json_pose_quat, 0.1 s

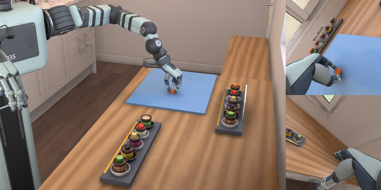R 511 -234 285, 0 0 -100, 100 0 0, 81, tips 13 -10 103, 18 89 104, 3 90 105, -11 90 102. L 426 501 26, 0 0 -100, -96 -29 0, 9, tips 13 -23 104, 13 -52 105, 5 -37 60, -8 -34 53. Base. Camera 1221 -558 639, -61 66 -43, 74 67 0
{"right": {"position": [0.511, -0.234, 0.285], "rotation": [0.000, -0.707, -0.707, 0.001], "gripper": 0.081, "thumb": [0.013, -0.010, 0.103], "index": [0.018, 0.089, 0.104], "middle": [0.003, 0.090, 0.105], "ring": [-0.011, 0.090, 0.102]}, "left": {"position": [0.426, 0.501, 0.026], "rotation": [0.000, 0.802, -0.597, 0.002], "gripper": 0.009, "thumb": [0.013, -0.023, 0.104], "index": [0.013, -0.052, 0.105], "middle": [0.005, -0.037, 0.060], "ring": [-0.008, -0.034, 0.053]}, "base": [0.000, 0.000, 0.000]}

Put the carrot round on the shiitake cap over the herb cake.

{"right": {"position": [0.510, -0.234, 0.285]}, "left": {"position": [0.427, 0.501, 0.038], "gripper": 0.000, "thumb": [0.013, -0.028, 0.103], "index": [0.014, -0.048, 0.104], "middle": [0.005, -0.037, 0.058], "ring": [-0.008, -0.034, 0.051]}}
